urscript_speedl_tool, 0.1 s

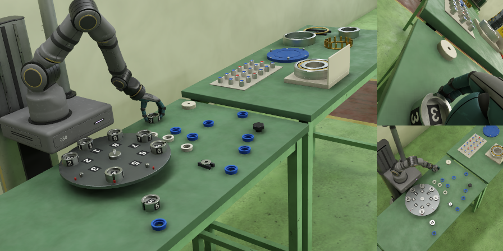R -208 763 1819, 0 100 0, 90 0 44, 44, tips 12 12 104, 20 69 105, 6 68 105. Base. Camera 783, -4 41 91, 100 9 0

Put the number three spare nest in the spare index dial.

speedl(in_tool([-0.050, 0.012, -0.093, -0.03, -0.02, 0.22]), a=5)
rq_move(163)
set_thumb([0.000, 0.000, 0.000])
set_index([0.000, 0.000, 0.000])
set_middle([0.000, 0.000, 0.000])
set_base([0.000, 0.000, 0.00])
